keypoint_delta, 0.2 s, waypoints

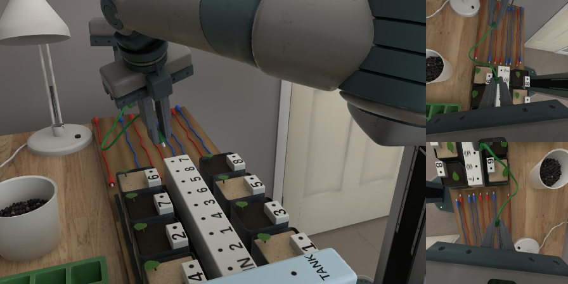R -179 321 823, -3 100 -2, -99 -3 -12, 12. L -96 316 650, 1 91 41, 83 -24 51, 12. Base. Camera 520, 0 46 89, 100 1 0

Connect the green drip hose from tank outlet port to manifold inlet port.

R531496451494496465517497467 L543500436481494511500489523 B500500500
